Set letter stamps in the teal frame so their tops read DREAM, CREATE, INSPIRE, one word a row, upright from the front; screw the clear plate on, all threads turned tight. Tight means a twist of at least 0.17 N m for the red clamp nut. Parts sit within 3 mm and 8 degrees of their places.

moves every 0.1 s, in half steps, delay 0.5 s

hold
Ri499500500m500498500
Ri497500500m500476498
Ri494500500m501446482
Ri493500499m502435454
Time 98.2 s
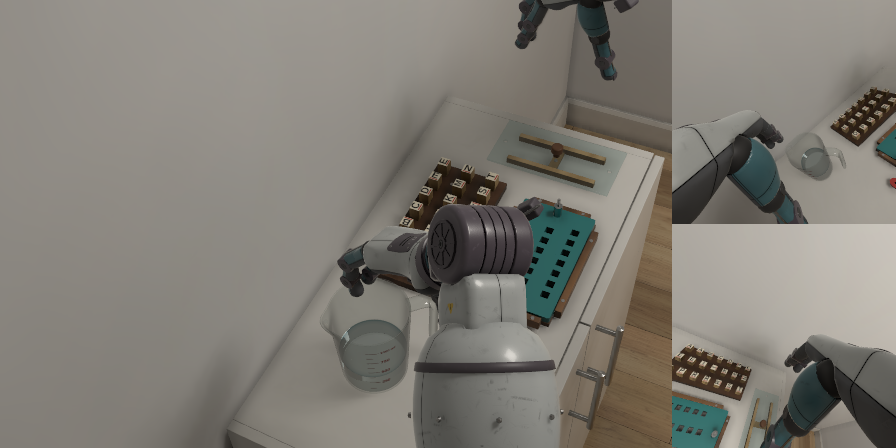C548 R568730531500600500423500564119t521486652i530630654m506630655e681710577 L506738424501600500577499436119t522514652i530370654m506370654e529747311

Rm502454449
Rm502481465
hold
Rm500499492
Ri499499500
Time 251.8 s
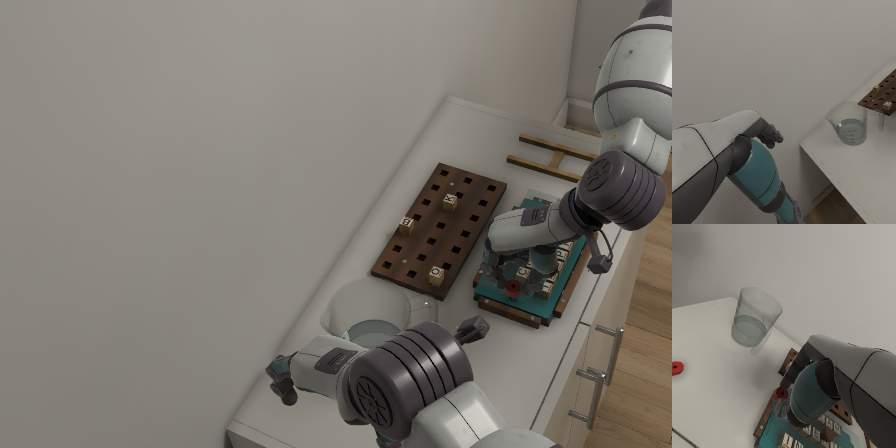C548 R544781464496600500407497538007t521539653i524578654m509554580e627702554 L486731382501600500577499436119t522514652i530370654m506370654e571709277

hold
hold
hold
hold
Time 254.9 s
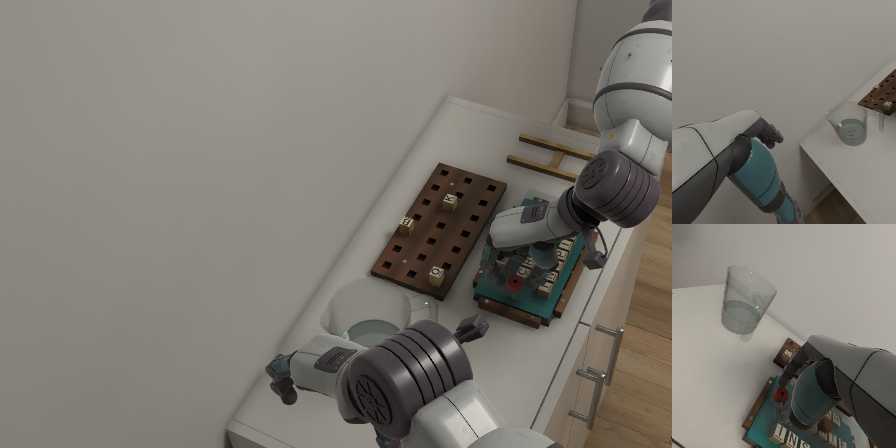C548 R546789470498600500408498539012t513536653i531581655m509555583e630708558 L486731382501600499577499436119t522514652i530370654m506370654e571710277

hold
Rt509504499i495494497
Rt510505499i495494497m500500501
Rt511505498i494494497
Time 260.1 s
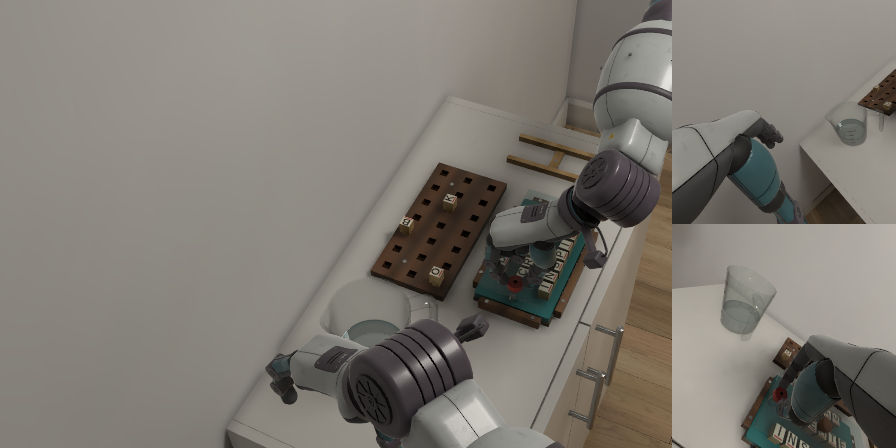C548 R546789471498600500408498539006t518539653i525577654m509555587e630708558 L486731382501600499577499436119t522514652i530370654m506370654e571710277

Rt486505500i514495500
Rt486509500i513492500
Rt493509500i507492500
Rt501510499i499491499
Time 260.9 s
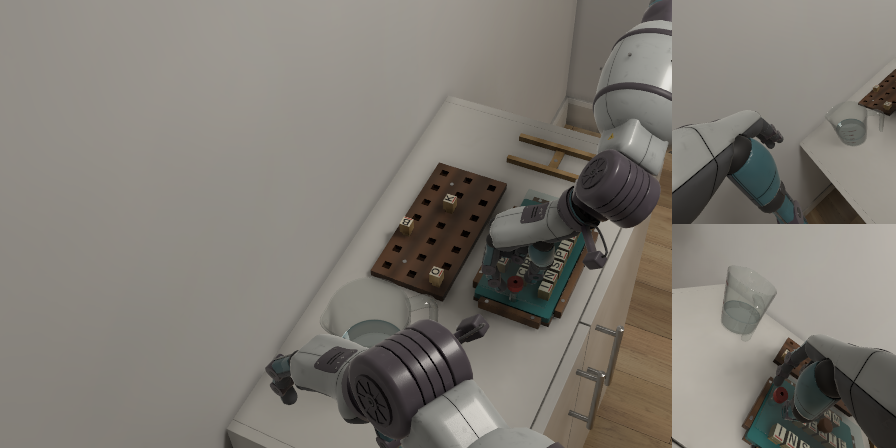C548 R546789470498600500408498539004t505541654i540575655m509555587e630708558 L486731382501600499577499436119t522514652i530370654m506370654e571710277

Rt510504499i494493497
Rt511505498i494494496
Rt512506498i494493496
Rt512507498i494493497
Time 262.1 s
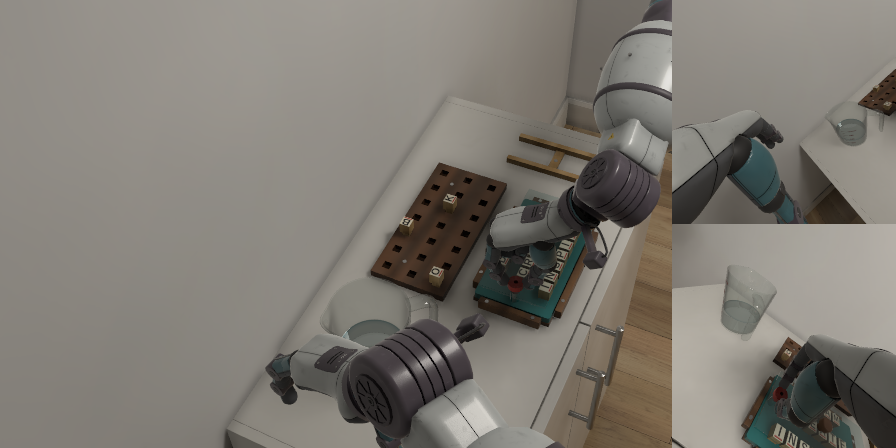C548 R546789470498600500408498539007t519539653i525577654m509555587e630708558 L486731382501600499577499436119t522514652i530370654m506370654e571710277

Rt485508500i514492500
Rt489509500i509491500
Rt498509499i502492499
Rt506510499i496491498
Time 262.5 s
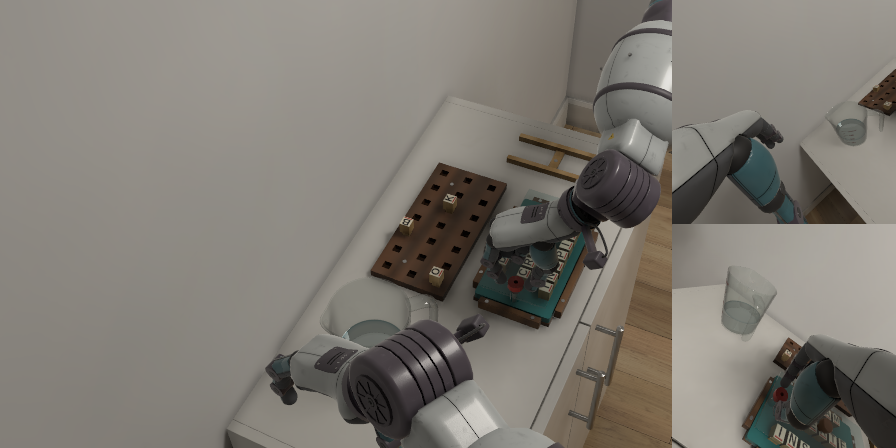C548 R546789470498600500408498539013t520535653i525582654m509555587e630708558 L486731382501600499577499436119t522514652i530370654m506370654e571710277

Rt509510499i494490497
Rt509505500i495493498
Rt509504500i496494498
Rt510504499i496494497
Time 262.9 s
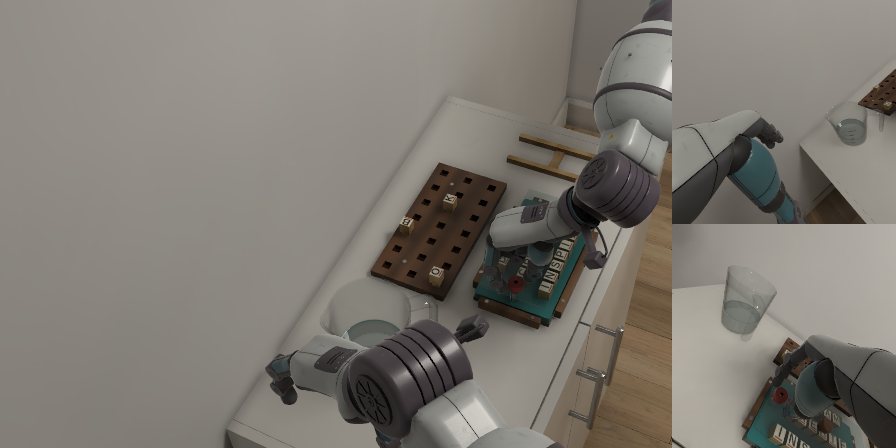C548 R546789470498600500408498539001t503542654i540573655m509555587e630708558 L486731382501600499577499436119t522514652i530370654m506370654e571710277

R500502500t510505498i495494497
Rt511505498i494494497
Rt512506498i494494497
Rt513507498i494493497
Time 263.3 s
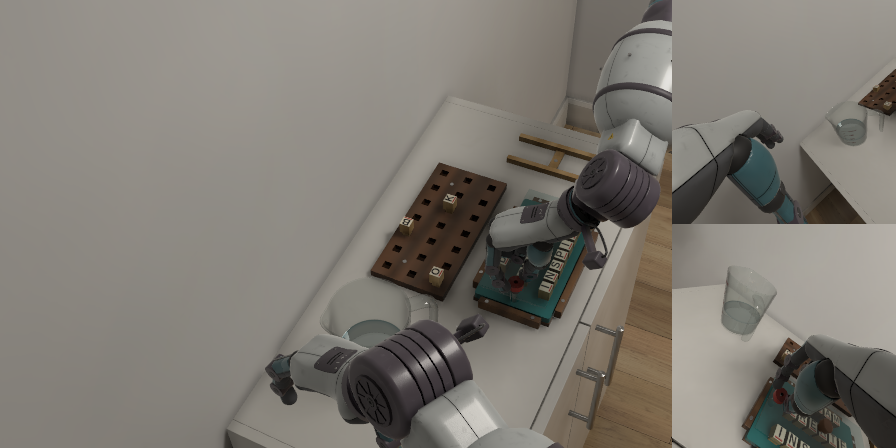C548 R546789470498600500408498539000t507546653i537571654m509555587e630708558 L486731382501600499577499436119t522514652i530370654m506370654e571710277

Rt512509497i495492497
Rt511510497i496492497
Rt505499500i497502500
Rt502497500i499505500
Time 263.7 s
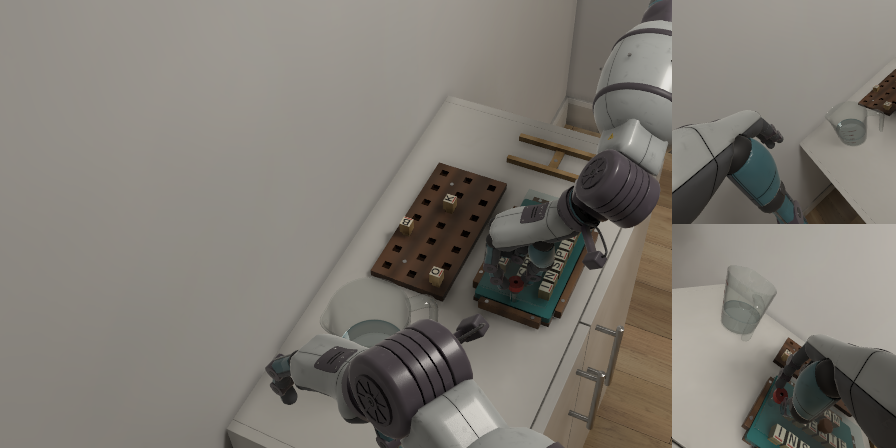C548 R546789470498600500408498539003t511542653i532574654m509555587e630708558 L486731382501600499577499436119t522514652i530370654m506370654e571710277

Rt501496500i500506500
Rt497498500i504503500
R500500500t490502499i510499500
Rt485507500i514494500
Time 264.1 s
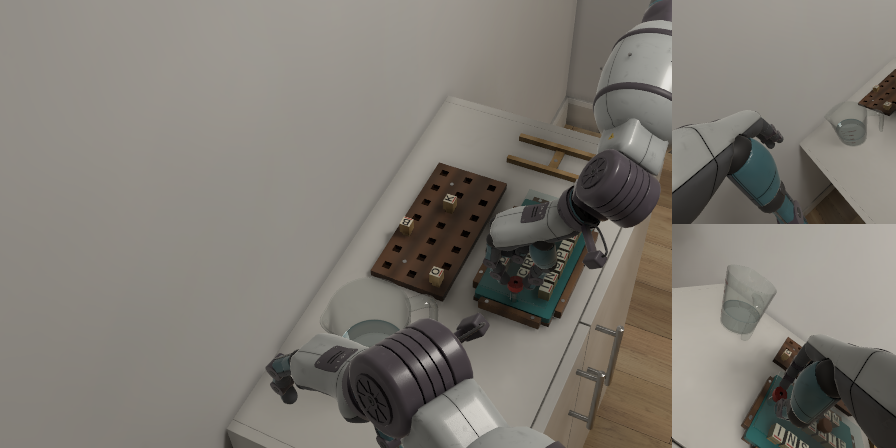C548 R546789471498600500408498539007t519538653i524576654m509555587e630708558 L486731382501600499577499436119t522514652i530370654m506370654e571710277

Rt487509500i513492500
Rt495509500i506492500
Rt503510500i498491499
Rt508510499i494489498
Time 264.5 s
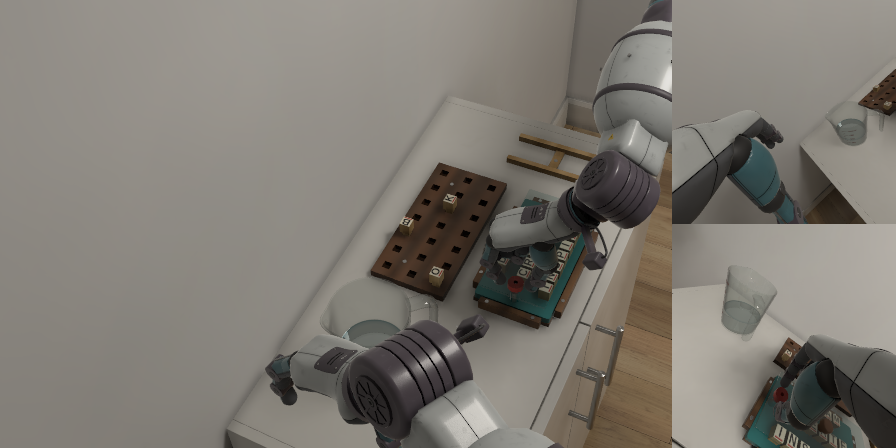C548 R546789470498600500408498539013t518534653i526581654m509555587e630708558 L486731382501600499577499436119t522514652i530370654m506370654e571710277

Rt510506500
Ri495493497
Rt509505499
Rt510505499i495494497
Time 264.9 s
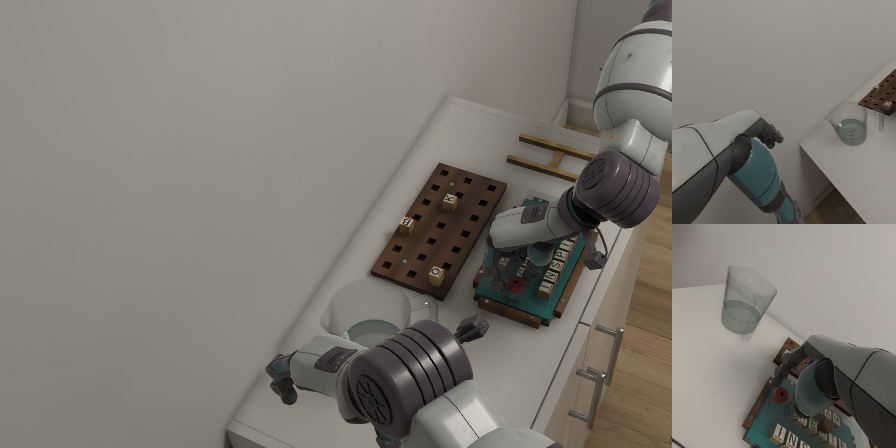C548 R546789470498600500408498539000t504544653i540573654m509555587e630708558 L486731382501600499577499436119t522514652i530370654m506370654e571710277

Rt511505498i494494497
Rt512505498i493493497
Rt512506498i493493497
Rt512508497
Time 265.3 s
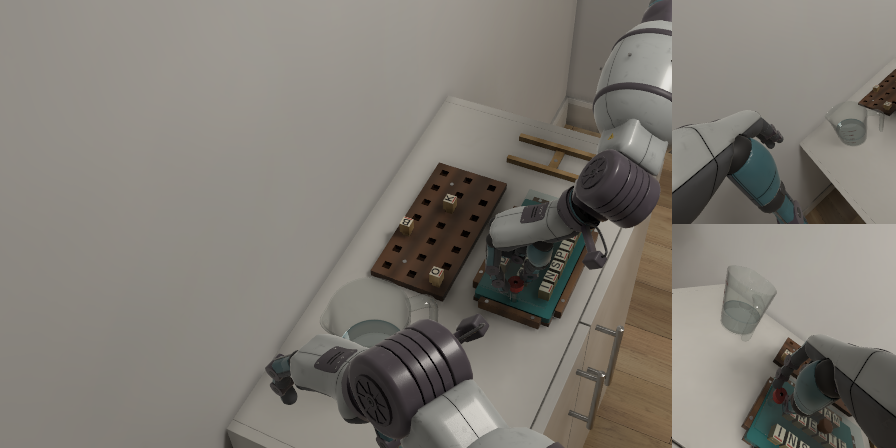C548 R546789470498600500408498539000t508546654i537572655m509555587e630708558 L486731382501600499577499436119t522514652i530370654m506370654e571710277

Ri496491497
Rt505499500i497501500
Rt502498500i498503500
Rt502496500i500505500
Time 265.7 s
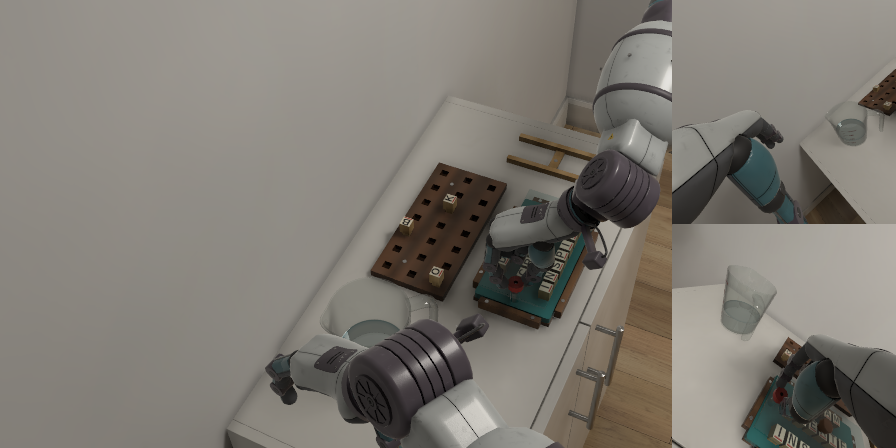C548 R546789470498600500408498539004t513541653i530576655m509555587e630708558 L486731382501600499577499436119t522514652i530370654m506370654e571710277

Rt499497499i502504499
Rt493500500i508501500
Rt486505500i513496500
Rt485509500i514492500
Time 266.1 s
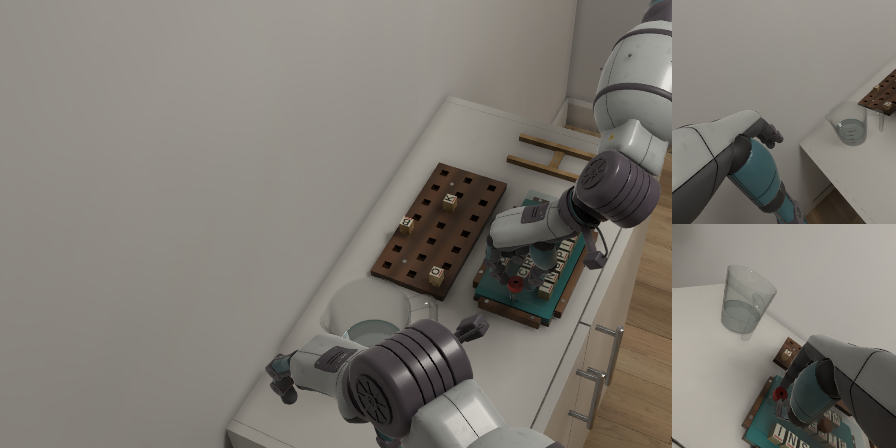C548 R546789470498600500408498539009t520537653i524578655m509555587e630708558 L486731382501600499577499436119t522514652i530370654m506370654e571710277

Rt491509500i509491500
Rt500509499i501491499
Rt507510499i495490498
Rt509510499i494490497
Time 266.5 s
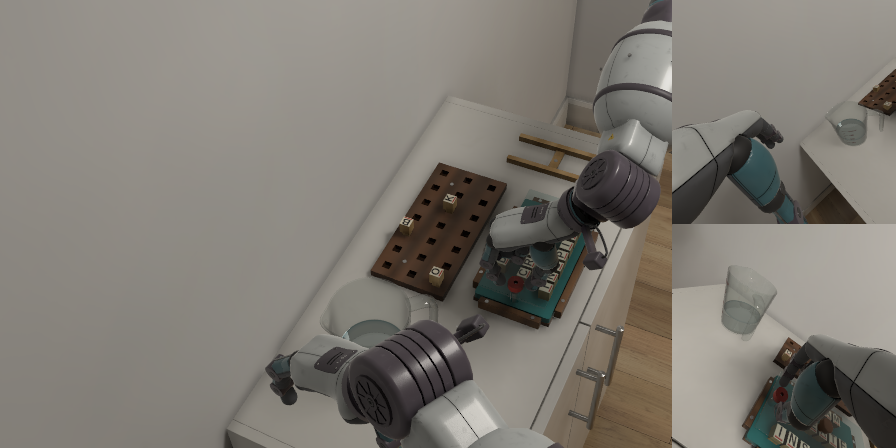C548 R546789470498600500408498539013t516535653i529581654m509555587e630708558 L486731382501600499577499436119t522514652i530370654m506370654e571710277

Rt508505500i495493498
Rt509504500i495494498
Rt510504499i495494497
Rt510504499i494494497
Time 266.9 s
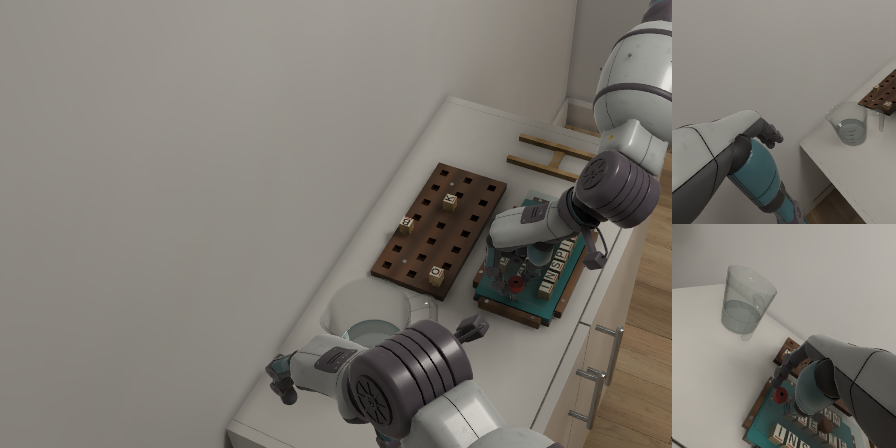C548 R546789470498600500408498539000t506546653i540571654m509555587e630708558 L486731382501600499577499436119t522514652i530370654m506370654e571710277

Rt511505498i494494497
Rt512507498i494493497
Rt512508497i494493497
Rt511509497i495492497
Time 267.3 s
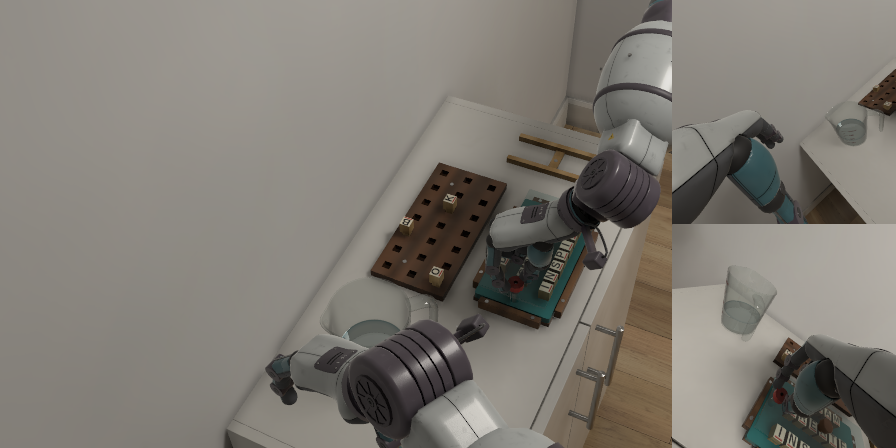C548 R546789470498600500408498539000t508545653i536572655m509555587e630708558 L486731382501600499577499436119t522514652i530370654m506370654e571710277

Rt510510497
Rt503499500i498502500
Rt502496500i500505500
Rt501496500i501505500
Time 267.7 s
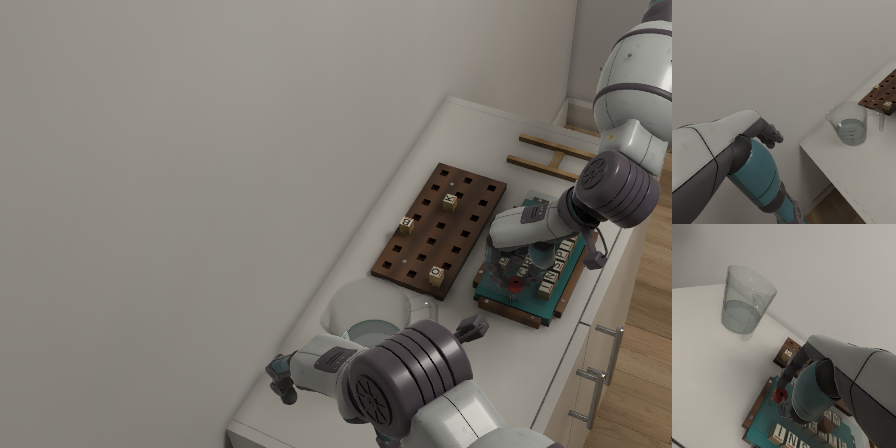C548 R546789470498600500408498539005t514540654i529576655m509555587e630708558 L486731382501600499577499436119t522514652i530370654m506370654e571710277

Rt495499500i505503500
Rt488503500i511498500
Rt485508500i514493500
Rt488509499i512492499
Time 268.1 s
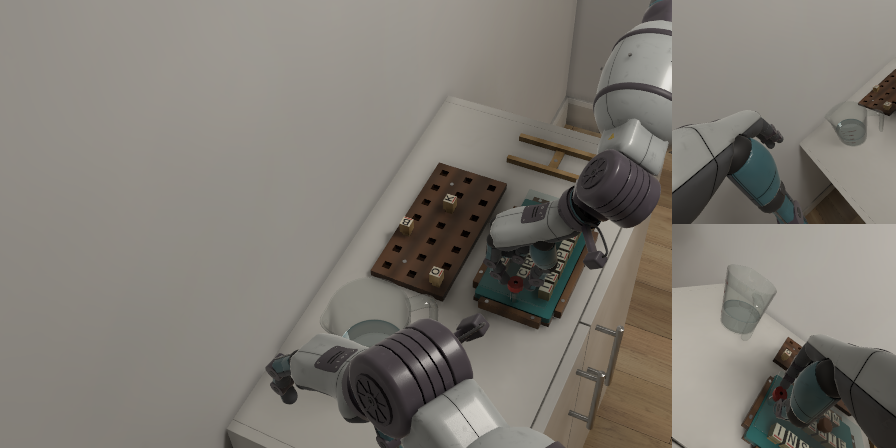C548 R546789471498600500408498539009t520537654i524578655m509555587e630708558 L486731382501600499577499436119t522514652i530370654m506370654e571710277

Rt496509499i504492499
Rt504510499i497491498
Rt509510499i494489498
Rt510506500i495492498
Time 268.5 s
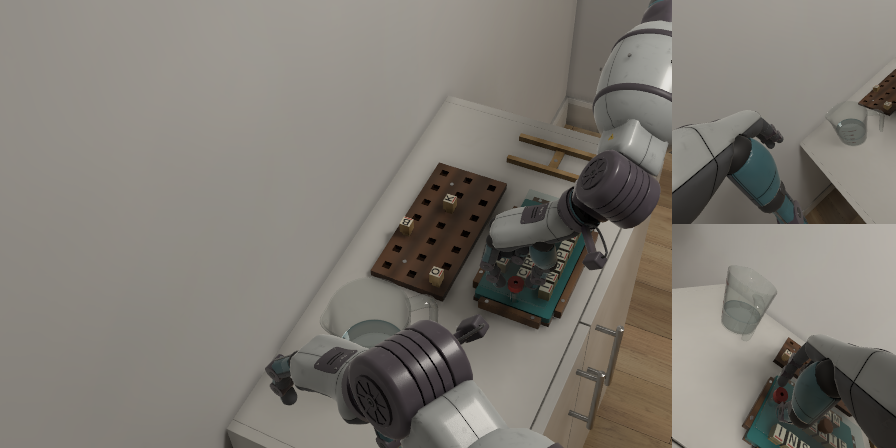C548 R546789470498600500408498539011t512536654i533580655m509555587e630708558 L486731382501600499577499436119t522514652i530370654m506370654e571710277

Rt509505500i495493498
Rt510504499i495494497
Rt510505499i494494497
Rt511505498i494494497
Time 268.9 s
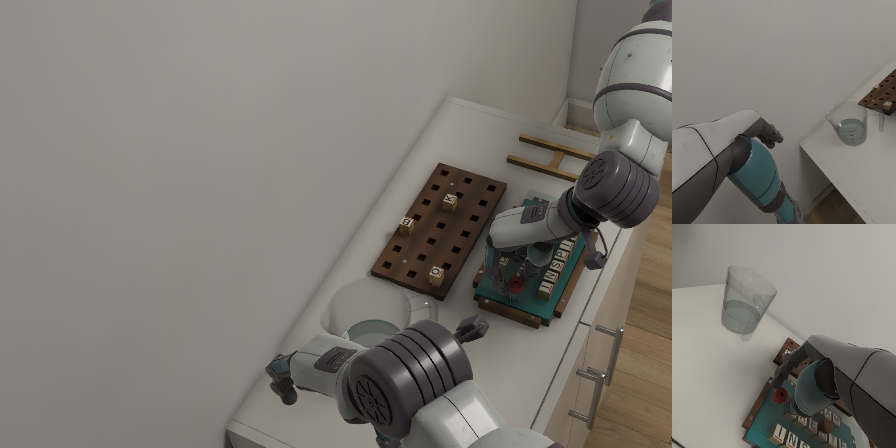C548 R546789470498600500408498539000t506547653i539571654m509555587e630708558 L486731382501600499577499436119t522514652i530370654m506370654e571710277

Rt512506498i494493497
Rt512507498i494493497
Rt512508498i495492497
Ri496491497
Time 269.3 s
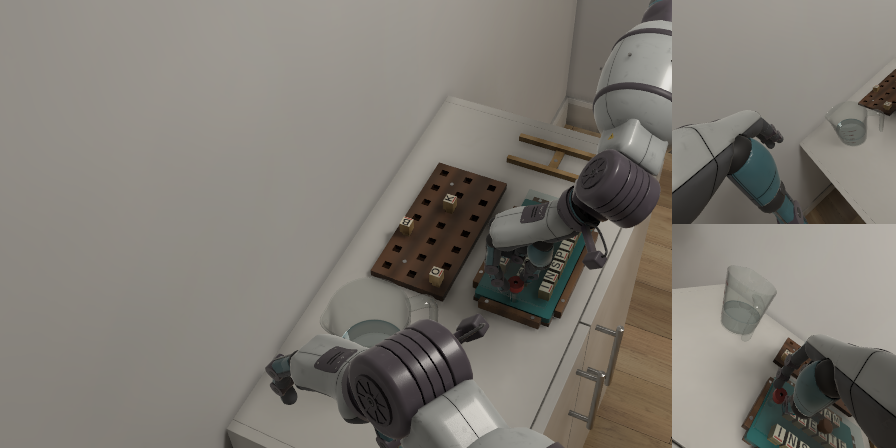C548 R546789470498600500408498539000t509545653i536573655m509555587e630708558 L486731382501600499577499436119t522514652i530370654m506370654e571710277

Rt505499500i497501500
Rt503497499i499504500
Rt502496499i500505500
Rt498497500i503503500
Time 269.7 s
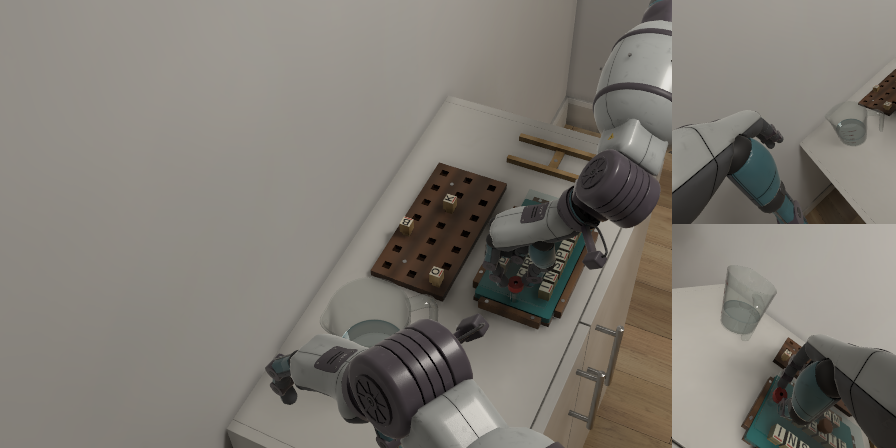C548 R546789470498600500408498539005t515540653i528576655m509555587e630708558 L486731382501600499577499436119t522514652i530370654m506370654e571710277

Rt491500500i509500500
Rt486505500i514495500
Rt486509500i513492500
Rt492509500i507492500
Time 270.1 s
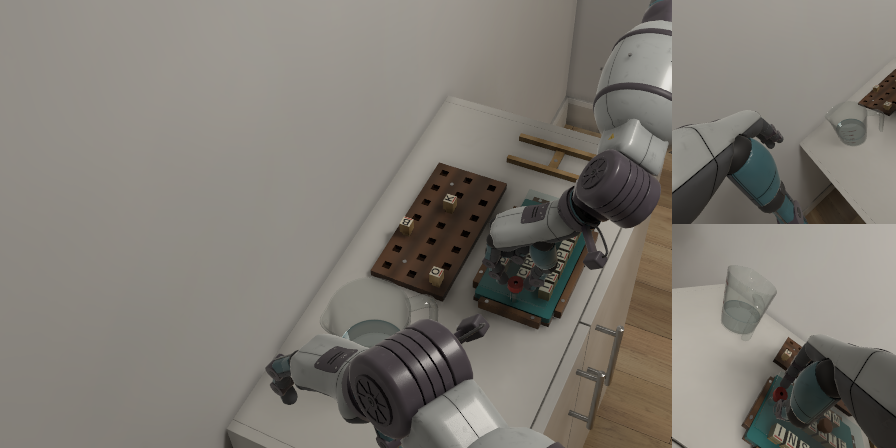C548 R546789470498600500408498539010t520537653i524580655m509555587e630708558 L486731382501600499577499436119t522514652i530370654m506370654e571710277

Rt501510499i500491498
Rt508511499i495490497
Rt509510499i494490497
Rt508504500i495493498
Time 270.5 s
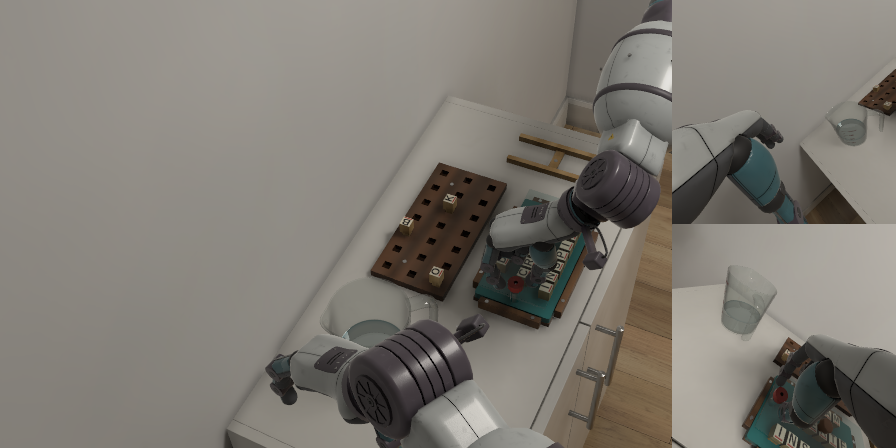C548 R546789470498600500408498539009t509537653i536579655m509555587e630708558 L486731382501600499577499436119t522514652i530370654m506370654e571710277

Rt509504500i495494498
Rt510504499i495494497
Rt510505498i494494497
Rt511506498i494494497
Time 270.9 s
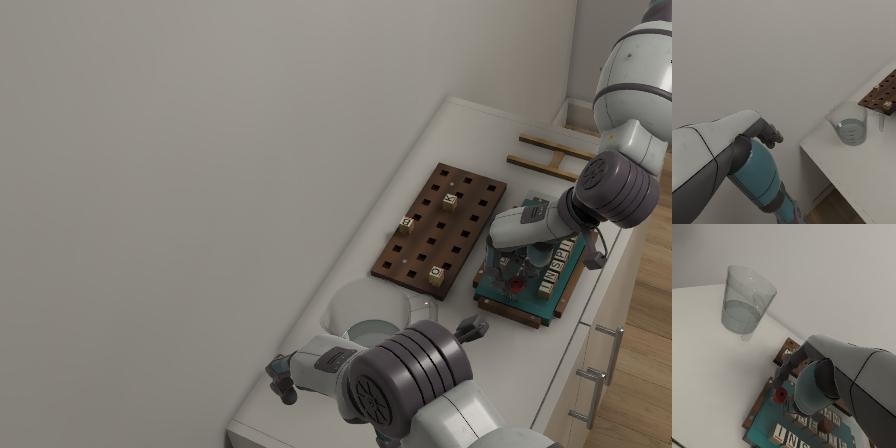C548 R546789470498600500408498539000t507547653i538570654m509555587e630708558 L486731382501600499577499436119t522514652i530370654m506370654e571710277

Rt512507498i494493497
R500500500t512508497i494492497
Rt511509497i495492497
hold
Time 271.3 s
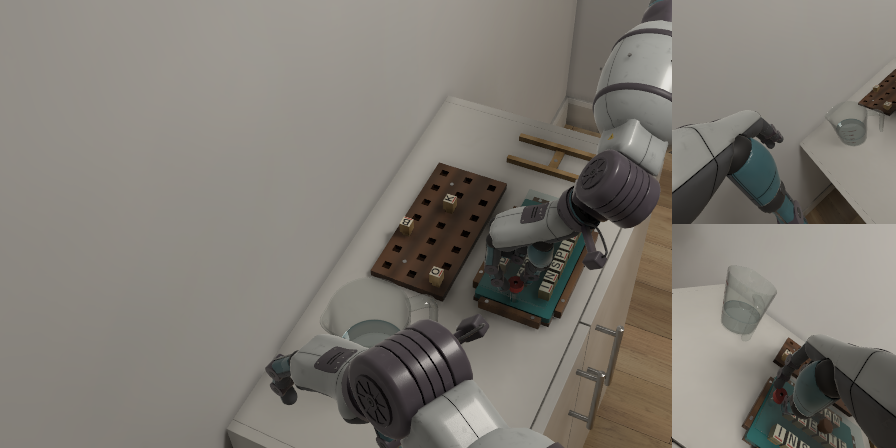C548 R546789470498600500408498539000t510544653i535573655m509555587e630708558 L486731382501600499577499436119t522514652i530370654m506370654e571710277

Rt503499500i498503500
Rt502496499i500506500
Rt500496499i502505500
Rt494499500i507502500
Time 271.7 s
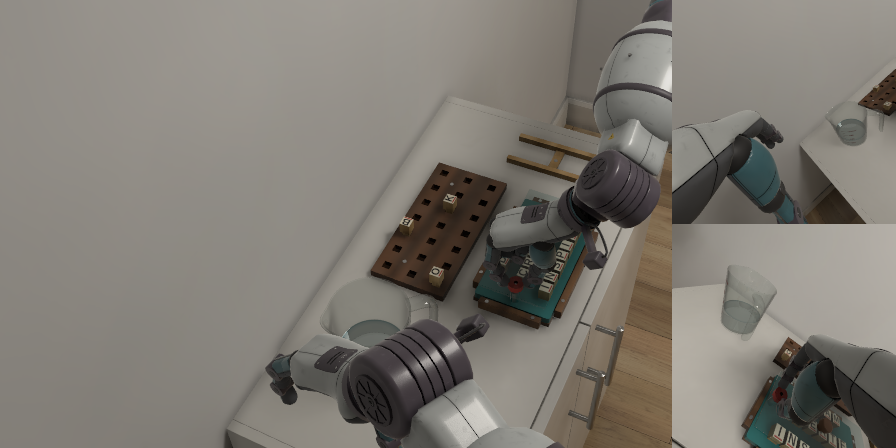C548 R546789470498600500408498539006t517539653i526576654m509555587e630708558 L486731382501600499577499436119t522514652i530370654m506370654e571710277

Rt487504500i512497500
Rt485508500i514493500
Rt490510500i510492500
Rt498509500i502492499
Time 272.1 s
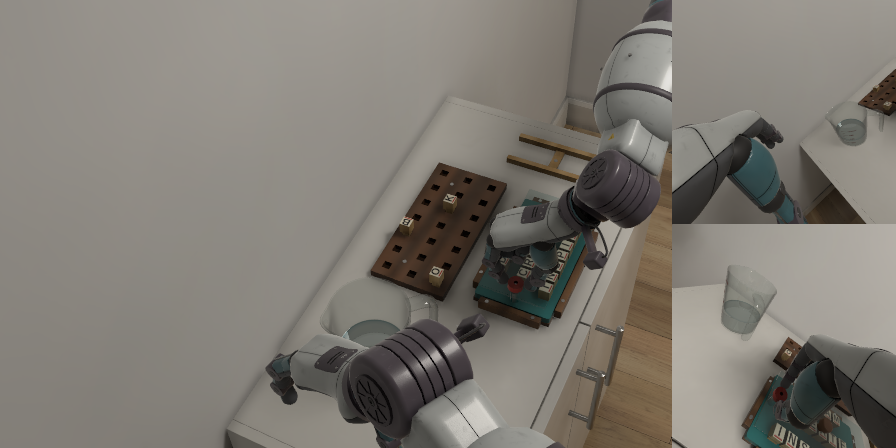C548 R546789470498600500408498539012t520535653i524580654m509555587e630708558 L486731382501600499577499436119t522514652i530370654m506370654e571710277

Rt506510499i496490498
Rt509510499i494489497
Rt509506500i495493498
Rt509505500
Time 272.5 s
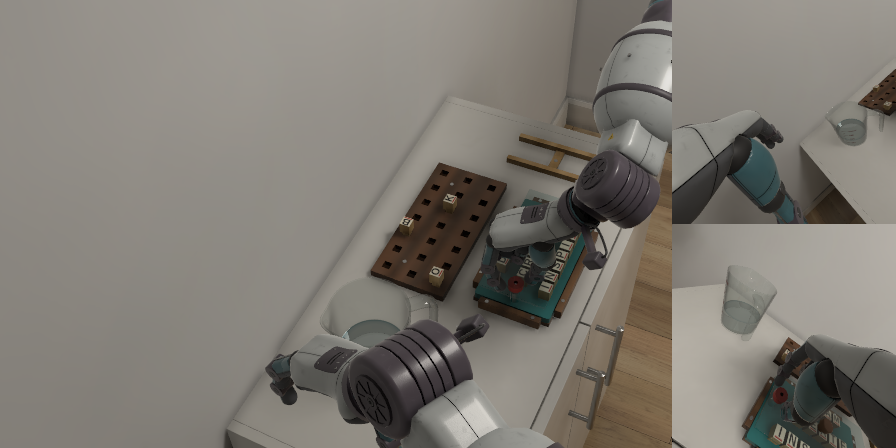C548 R546789470498600500408498539006t506539653i539576654m509555587e630708558 L486731382501600499577499436119t522514652i530370654m506370654e571710277

Rt510505499i495494497
Rt511505498i495494497
Rt512505498i494494497
Rt512506498i494493497
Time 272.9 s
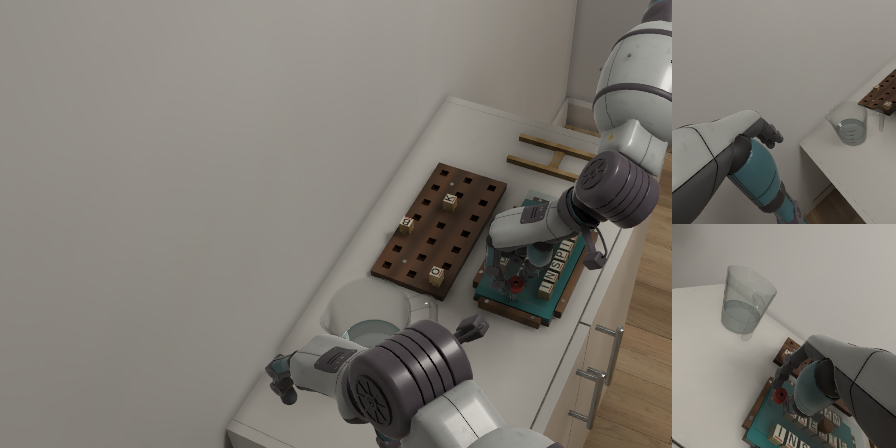C548 R546789470498600500408498539000t507547653i538570654m509555587e630708558 L486731382501600499577499436119t522514652i530370654m506370654e571710277

R501500498t512507498i494493497
Rt512509497i495492497
Ri496491497
Rt505499500i497502500
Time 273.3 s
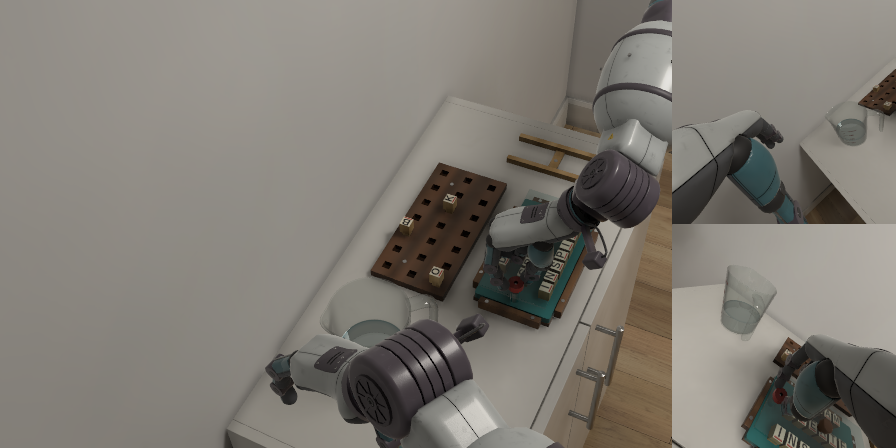C548 R546789470498600500408498539001t510543653i534574654m509555587e630708558 L486731382501600499577499436119t522514652i530370654m506370654e571710277

Rt502496500i499505500
Rt501496500i500505500
Rt497498500i505503500
Rt490502500i510499500
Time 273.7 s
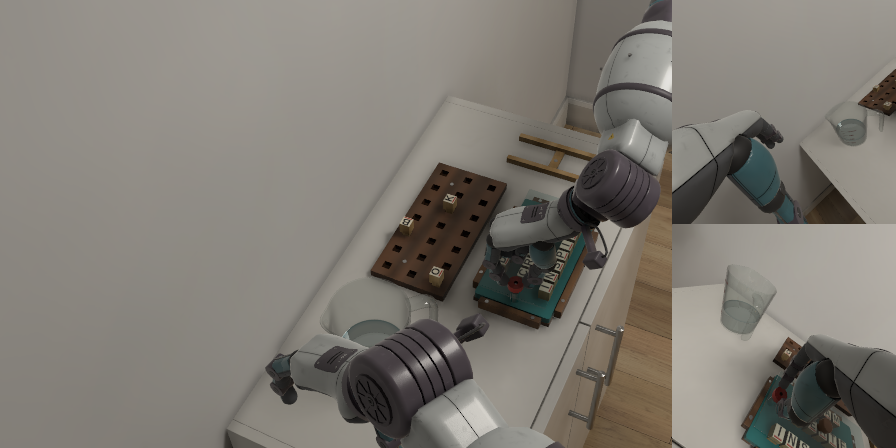C548 R546789471498600500408498539006t518539653i525576654m509555587e630708558 L486731382501600499577499436119t522514652i530370654m506370654e571710277

Rt485506500i514494500
Rt486509500i512491500
Rt495509499i506492499
Rt503510499i498491498
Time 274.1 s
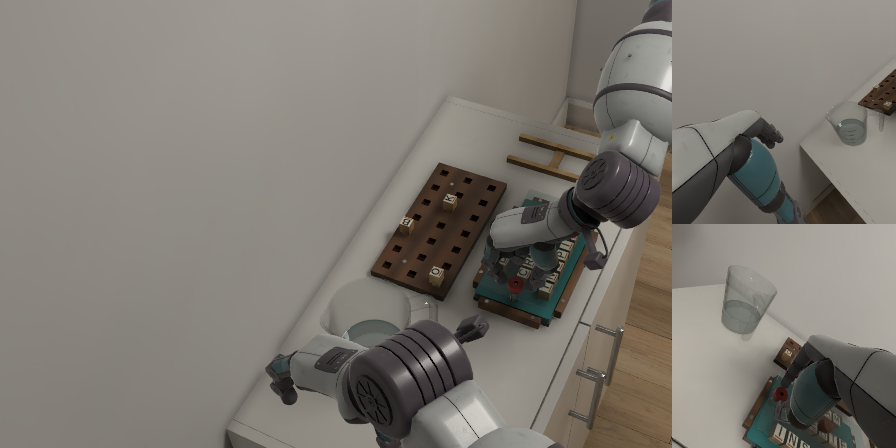C548 R546789470498600500408498539013t520535653i524581654m509555587e630708558 L486731382501600499577499436119t522514652i530370654m506370654e571710277

Rt509510499i494490498
Rt510506500
Ri496493498
Rt509504499i496494497
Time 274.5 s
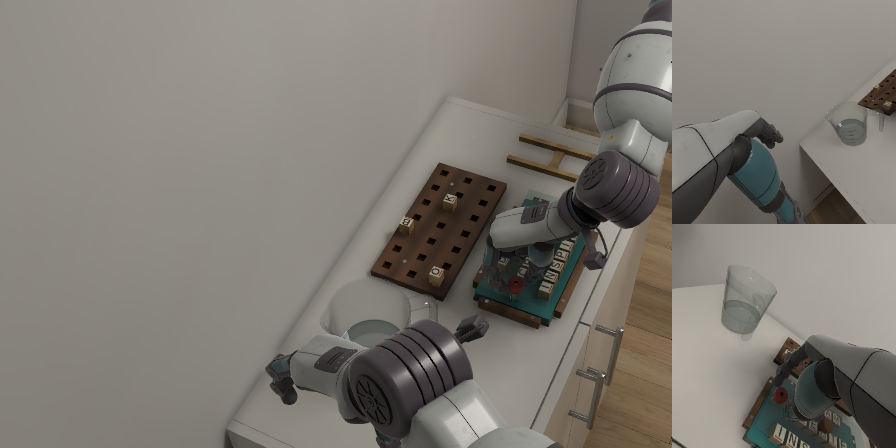C548 R546789470498600500408498539003t503541654i540575654m509555587e630708558 L486731382501600499577499436119t522514652i530370654m506370654e571710277

Rt510505499i495494497
Rt510505498i493494497
Rt511506498i493493497
Rt512507498i494493497
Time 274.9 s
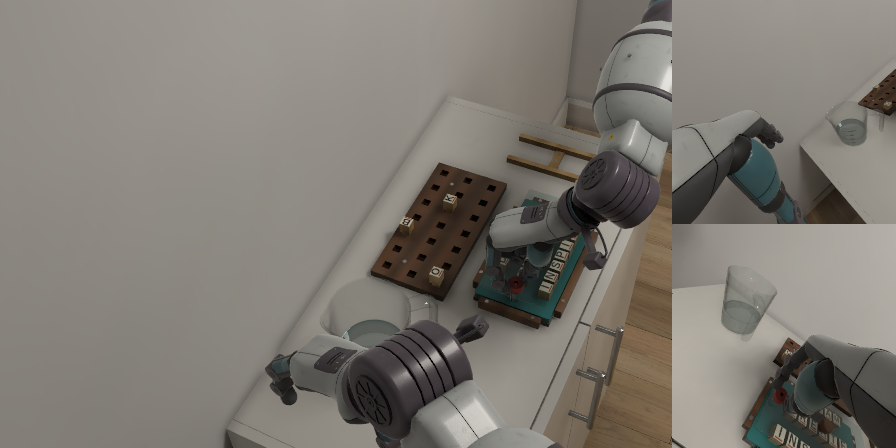C548 R546789470498600500408498539000t508546653i537571655m509555587e630708558 L486731382501600499577499436119t522514652i530370654m506370654e571710277

Rt511508497i495492497
Rt511510497i496491497
Rt505500500i496501500
Rt503498500i499504500
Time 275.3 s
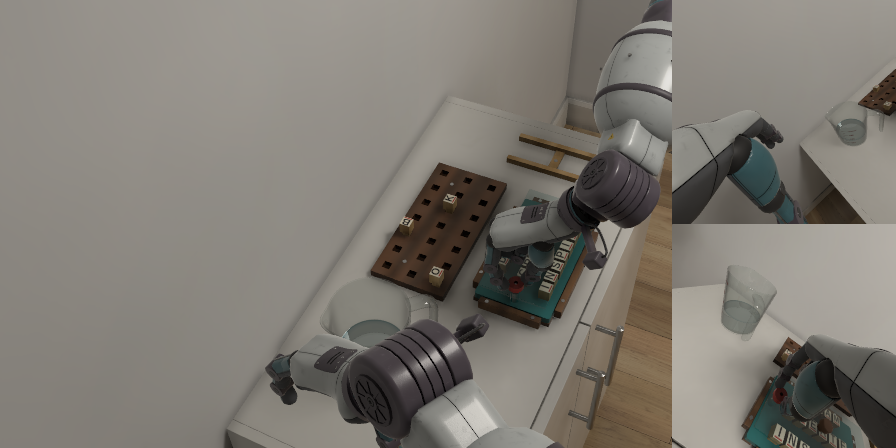C548 R546789470498600500408498539002t511542653i532575655m509555587e630708558 L486731382501600499577499436119t522514652i530370654m506370654e571710277

Rt502496500i500506500
Rt500497499i503504499
Rt493500499i508501500
Rt487505499i513496500
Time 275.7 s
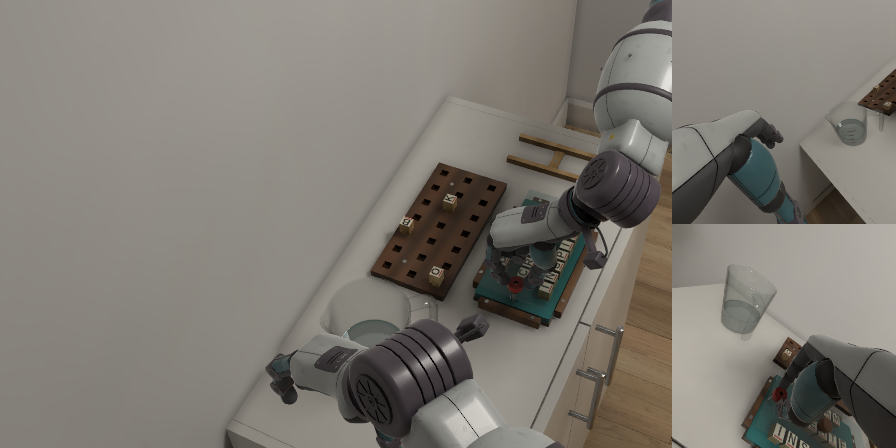C548 R546790471498600500408498539007t519538653i524576654m509555587e630708558 L486731382501600499577499436119t522514652i530370654m506370654e571710277

Rt485509500i513492500
Rt490509500i508491500
Rt499509500i501491499
Rt507510499i496490498
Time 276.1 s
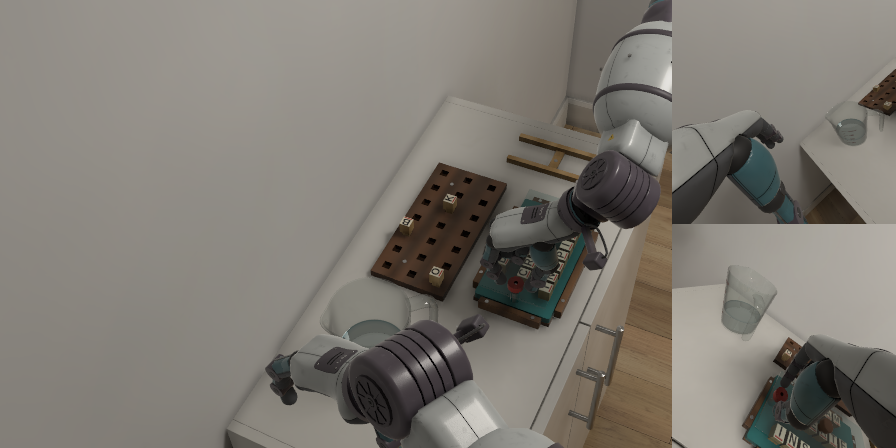C548 R546789470498600500408498539014t520534653i526582654m509555587e630708558 L486731382501600499577499436119t522514652i530370654m506370654e571710277

Rt509510499i494490497
Rt509505500i495493498
Rt509505500i495494498
Rt510504499i495494497
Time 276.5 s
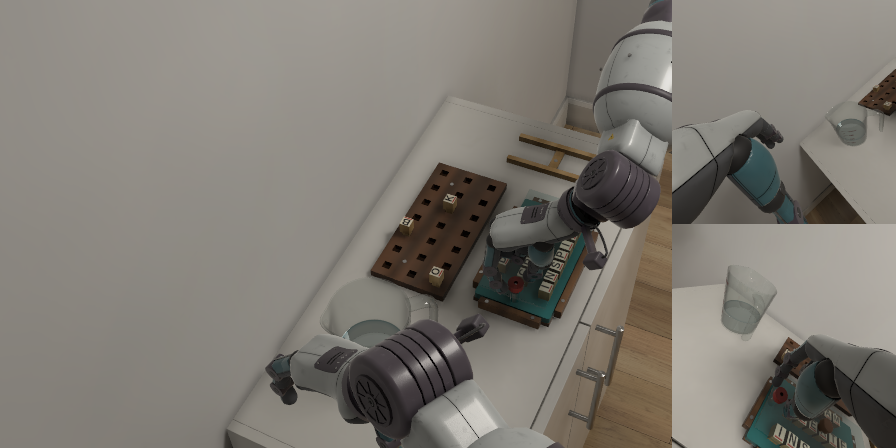C548 R546789470498600500408498539001t504543653i540573654m509555587e630708558 L486731382501600499577499436119t522514652i530370654m506370654e571710277

R500502500t511505499i494494497
Rt512505498i494494497
Rt512506498i494493497
Rt512508497i494493497
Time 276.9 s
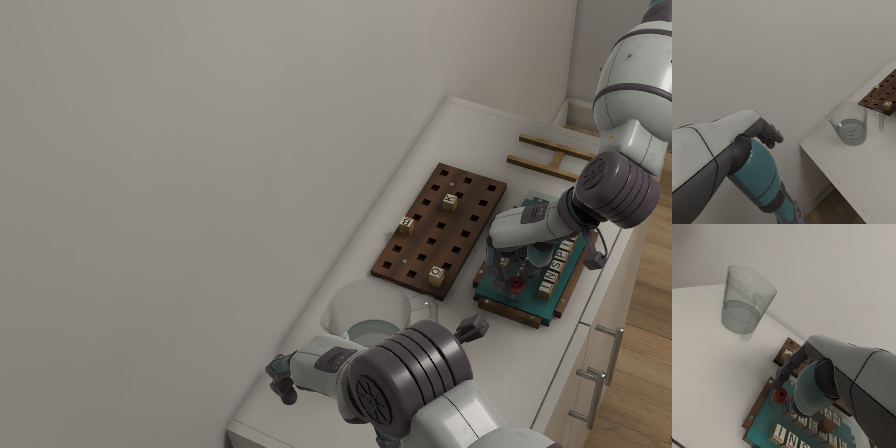C548 R546789470498600500408498539000t507546653i537571654m509555587e630708558 L486731382501600499577499436119t522514652i530370654m506370654e571710277

Rt511509497
Rt510510497i498491497
Rt504498500i498502500
Rt503495500i499505500
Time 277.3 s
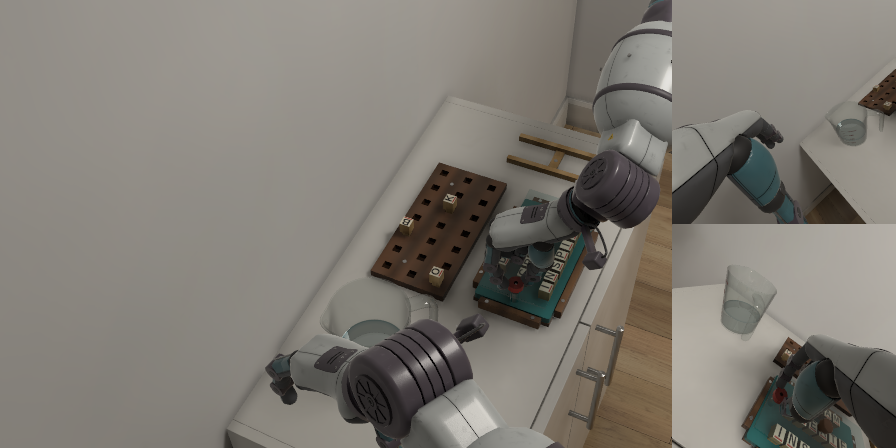C548 R546790470498600500408498539003t512542653i531575655m509555587e630708558 L486731382501600499577499436119t522514652i530370654m506370654e571710277

Rt501496500i500505500
Rt496498500i505503500
Rt489503500i512498500
Rt485507500i514493500
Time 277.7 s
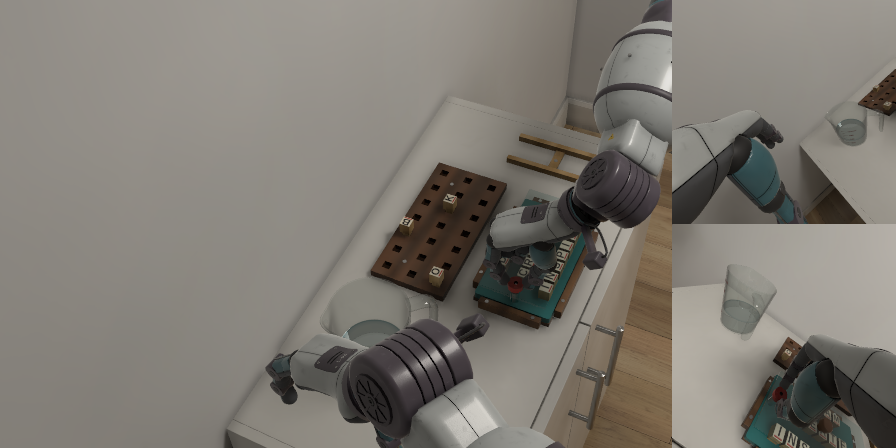C548 R546790471498600500408498539007t519539653i524576654m509555587e630708558 L486731382501600499577499436119t522514652i530370654m506370654e571710277

Rt487509500i511492500
Rt496509499i504492499
Rt505510499i498491498
Rt509511499i494489498
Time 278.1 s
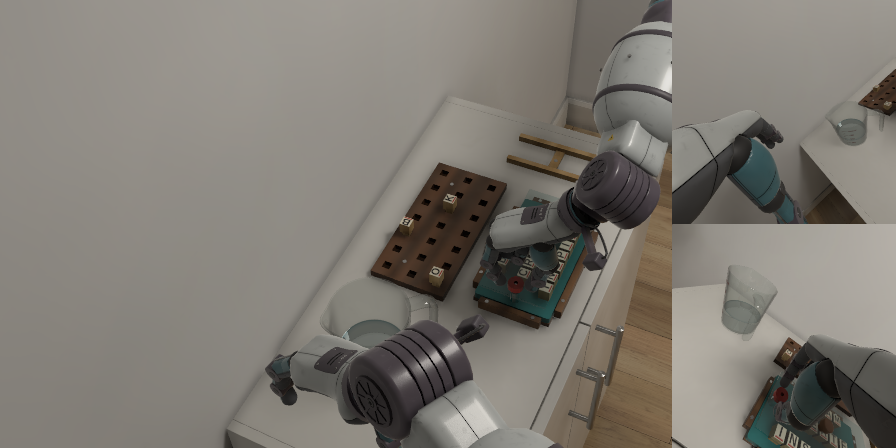C548 R546790470498600500408498539013t517535653i527581654m509555587e629708558 L486731382501600499577499436119t522514652i530370654m506370654e571710277

Rt509506500i494492498
Rt509505500i495493498
Rt509504499i495494497
Rt510505499i495494497
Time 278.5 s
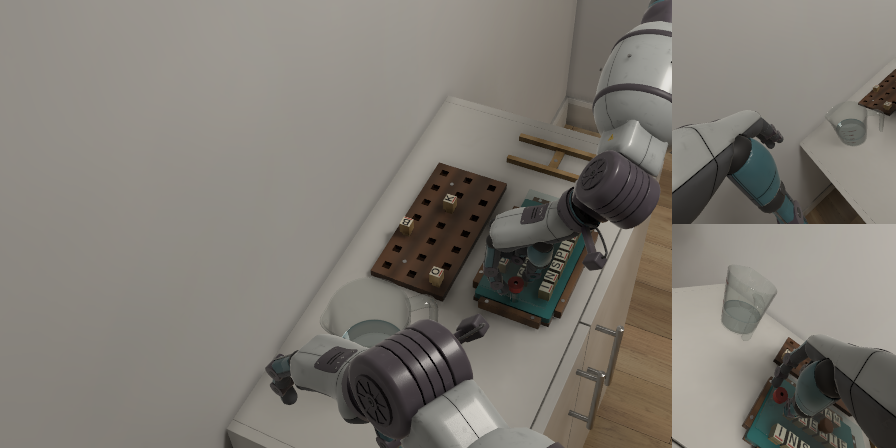C548 R546790470498600500408498539000t504545653i540572654m509555587e630708558 L486731382501600499577499436119t522514652i530370654m506370654e571710277

Rt511505498i494493496
Rt512506498i494493497
Rt512507498i494492497
Rt511509497i495492497
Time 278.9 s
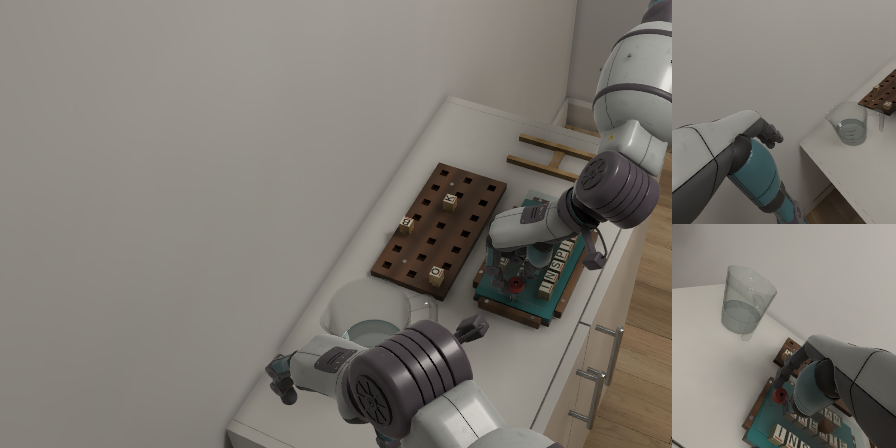C548 R546789470498600500408498539000t508546653i536572655m509555587e630708558 L486731382501600499577499436119t522514652i530370654m506370654e571710277

Rt510510497i496491497
Rt504499500i497501500
Rt503497500i499504500
Rt502496500i500505500
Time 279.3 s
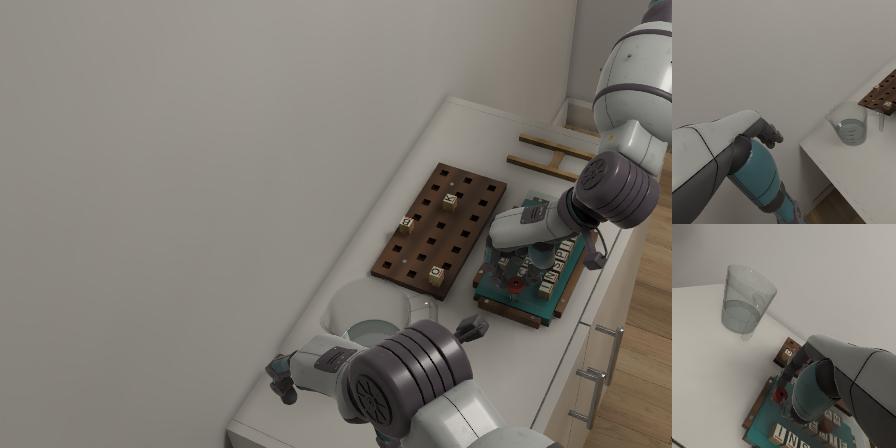C548 R546790470498600500408498539004t514541653i530575655m509555587e630708558 L486731382501600499577499436119t522514652i530370654m506370654e571710277

Rt498498500i503504500
Rt491501499i509500500
Rt486506500i514495500
Rt485509500i513492500
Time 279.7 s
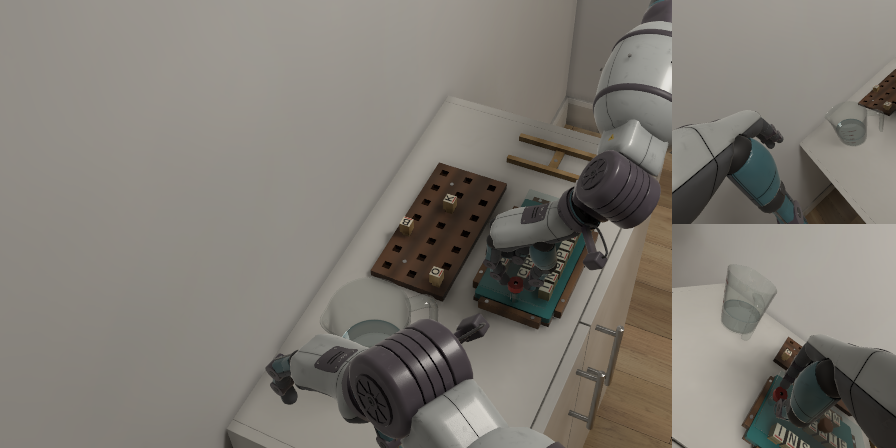C548 R546790470498600500408498539009t519537654i524578655m509555587e630708558 L486731382501600499577499436119t522514652i530370654m506370654e571710277

Rt492509500i507492500
Rt501509499i499491499
Rt508510499i495490498
Rt509510499i494490497
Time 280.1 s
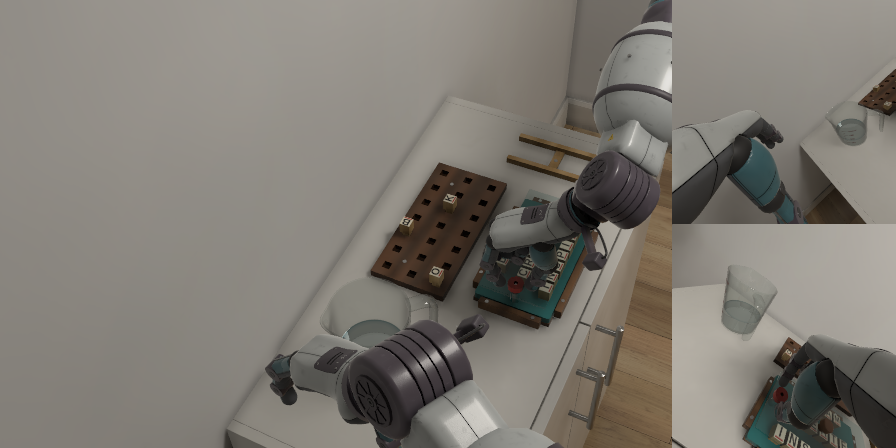C548 R546790470498600500408498539012t514536653i531581655m509555587e630708558 L486731382501600499577499436119t522514652i530370654m506370654e571710277

Rt509505500i496493498
Rt509504499i496494497
Rt510504499i495494497
Rt511504499i494494497
